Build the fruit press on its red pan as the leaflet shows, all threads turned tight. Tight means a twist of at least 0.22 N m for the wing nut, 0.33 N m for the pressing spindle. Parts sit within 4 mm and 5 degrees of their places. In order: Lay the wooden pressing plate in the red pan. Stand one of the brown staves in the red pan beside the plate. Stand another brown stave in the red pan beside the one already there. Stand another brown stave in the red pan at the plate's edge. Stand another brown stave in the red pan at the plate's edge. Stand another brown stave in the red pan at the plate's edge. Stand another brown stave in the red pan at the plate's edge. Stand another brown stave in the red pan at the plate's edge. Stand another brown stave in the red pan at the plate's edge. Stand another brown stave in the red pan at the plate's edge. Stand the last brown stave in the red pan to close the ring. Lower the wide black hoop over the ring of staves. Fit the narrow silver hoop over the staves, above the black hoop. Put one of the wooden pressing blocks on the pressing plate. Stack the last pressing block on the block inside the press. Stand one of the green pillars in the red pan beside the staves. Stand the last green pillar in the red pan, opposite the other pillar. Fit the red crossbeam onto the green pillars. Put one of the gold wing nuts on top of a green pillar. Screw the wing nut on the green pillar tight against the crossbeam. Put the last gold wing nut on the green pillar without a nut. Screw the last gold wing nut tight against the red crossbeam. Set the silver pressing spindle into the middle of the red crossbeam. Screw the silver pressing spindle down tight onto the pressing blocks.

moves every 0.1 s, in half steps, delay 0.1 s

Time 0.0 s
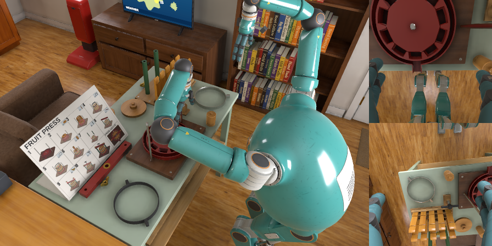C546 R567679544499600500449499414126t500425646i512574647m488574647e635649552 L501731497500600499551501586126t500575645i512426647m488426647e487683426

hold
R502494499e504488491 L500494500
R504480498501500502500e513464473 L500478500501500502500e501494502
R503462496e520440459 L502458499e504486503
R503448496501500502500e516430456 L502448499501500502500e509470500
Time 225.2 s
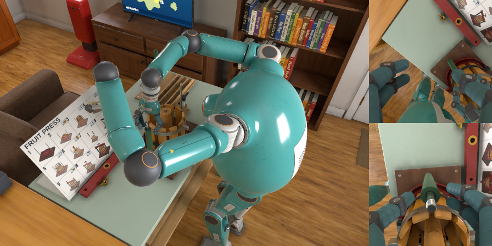C546 R467721465488599490412495547046t500468645i512531646m488531646e508667538 L447689430500600500478500598060t500539645i512462647m488462647e478654366

R499468582500518502500e523474567
R498488610500522502500
R499500624498524502500
R499502624498526502500
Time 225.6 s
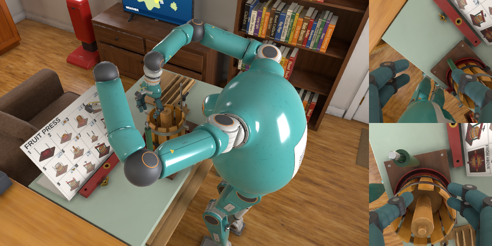C546 R467715481485599491419493558048t500467645i512532646m488532646e513662551 L447689430500600500478500598060t500539645i512462647m488462647e478653366

R499502622500526502500
R497502623501524504500
R497502623499524504500
R499502622498524502500
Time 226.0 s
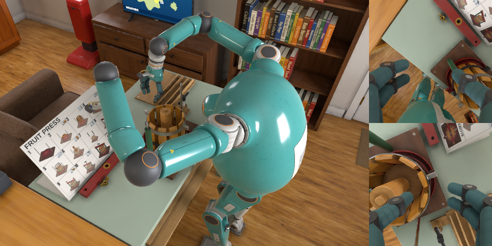C546 R466716512481598493433492574048t500467645i512532646m488532646e524663572 L447689430500600500478500598060t500539645i512462647m488462647e478653366

R499502624498524502500
R499500622499524504500
R497500625499526504500
R497502625497526505500
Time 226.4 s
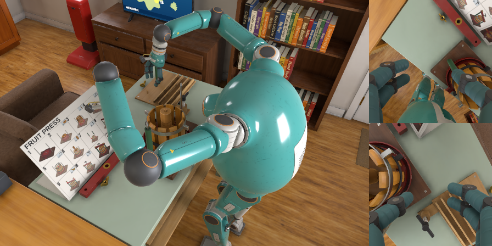C546 R466716539477597496448492585048t500467645i512532646m488532646e537665586 L447689430500600500478500598060t500539645i512462647m488462647e478653366

R497502625497524505500e558502538
R499502624497524505500
R499500622497524505500
R497502623497524507500
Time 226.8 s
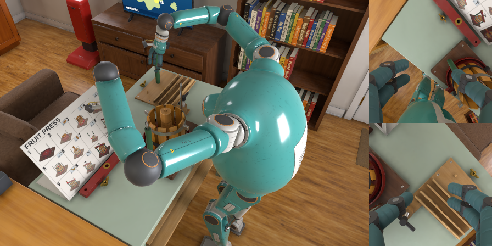C546 R465716566473596497465493593048t500467645i512532646m488532646e550666595 L447689430500600500478500598060t500539645i512462647m488462647e478653366

R497502625497524507500
R499502622497524505500
R499502622497524505500
R498504618497524507500
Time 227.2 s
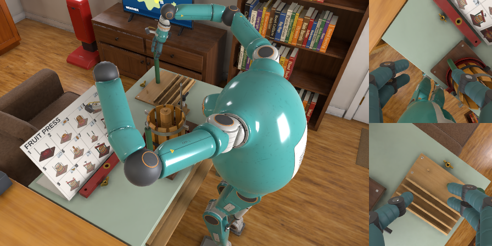C546 R464717594469595500483495598048t500467645i512532646m488532646e557669599 L447689430500600500478500598060t500539645i512462647m488462647e478653366

R498512598497520507500
R499518569497514505500
R498514535498508502500
R500506512
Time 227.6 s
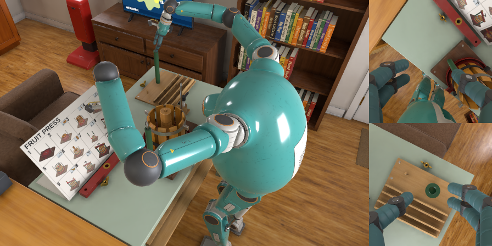C546 R464719613466594501496498600048t500467645i512532646m488532646e558671600 L447689430500600500478500598060t500539645i512462647m488462647e478653366

hold
R500500500
hold
R495508495
R492516491
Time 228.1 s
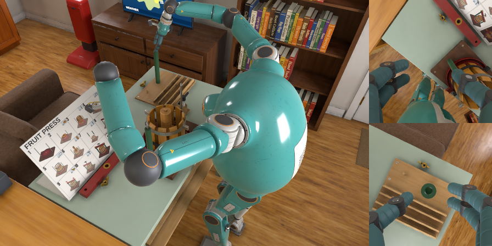C546 R464720614466594502497497600048t500467645i512532646m488532646e558672600 L447689430500600500478500598060t500539645i512462647m488462647e478653366

R494526491
R497534496
R500538500
R500536500
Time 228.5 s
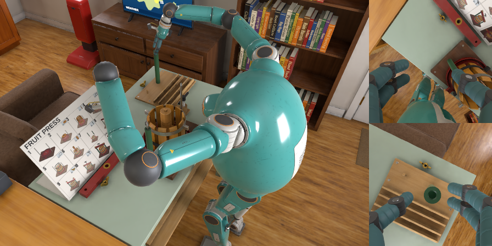C546 R463725612466594502497497600048t500467645i512532646m488532646e557674600 L447689430500600500478500598060t500539645i512462647m488462647e478653366

R500522500
hold
hold
R500500500t500502500i500498500m500498500
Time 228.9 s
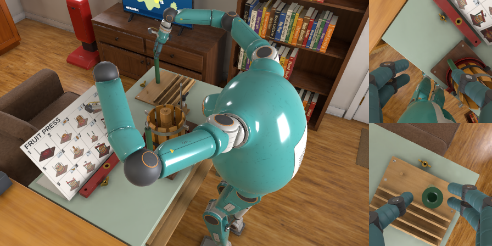C546 R463730612466594502497497600048t500467645i512532646m488532646e558677600 L447689430500600500478500598060t500539645i512462647m488462647e478653366

Rt500504500i500496500m500495500
Rt500504500i500496500
Rt500504500i500496500m500495500
Rt500504500i500496500m500495500
Rt500504500i500496500m500495500
